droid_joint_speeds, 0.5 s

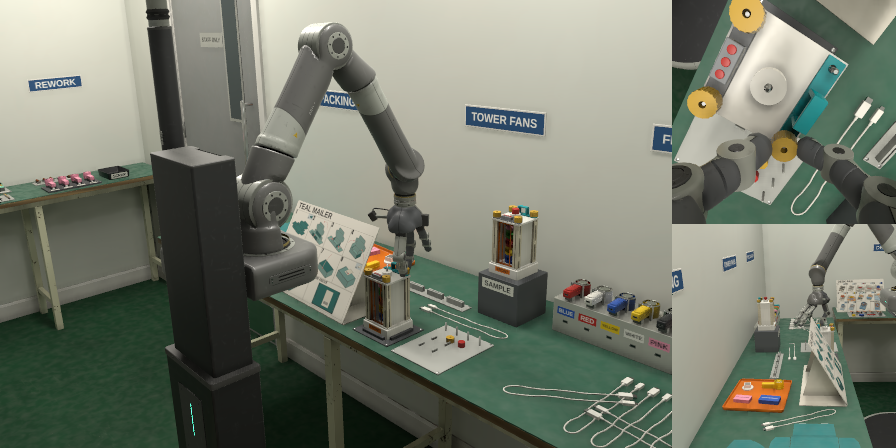R joints -2 27 -5 123 -4 35 -44, 500 -16 198, 0 0 -100, 88 48 0, 18, tips 0 -22 176, 30 124 157, 0 20 179, -30 124 157. Torso joints 865. Base. Camera -709 -1259 881, 59 75 -31, 78 -63 -4

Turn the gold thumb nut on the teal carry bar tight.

[-0.41, 0.04, -0.47, 0.01, 0.44, 0.05, 1.53, 0.99, 0.000, 0.015, -0.005, 0.000, -0.028, 0.020, 0.000, -0.021, -0.008, 0.000, -0.028, 0.020, 0.000, 0.000, 0.000, 0.000]
